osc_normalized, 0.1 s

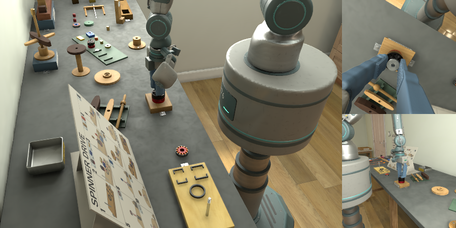R 375 -89 70, 0 0 -100, -26 97 0, 27. Base. Camera 501 797 704, -14 -76 -64, -99 17 2

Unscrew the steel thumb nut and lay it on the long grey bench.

[-0.017, -0.012, 0.000, -0.008, 0.006, 0.338, 1.00, 0.000, 0.000, 0.000]
